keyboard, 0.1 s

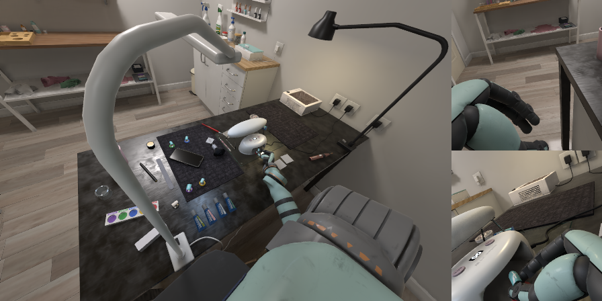R 228 548 502, -56 34 76, 81 0 59, 0, tips 13 32 104, 14 48 105, 5 37 59. L -458 461 -24, 37 82 44, 76 0 -64, 17, tips 13 -24 104, 20 -54 105, 6 -54 106. Base. Head -40 41. Camera 578, 8 74 67, 99 -11 0

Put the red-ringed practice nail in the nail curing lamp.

R> a5 r1 w5
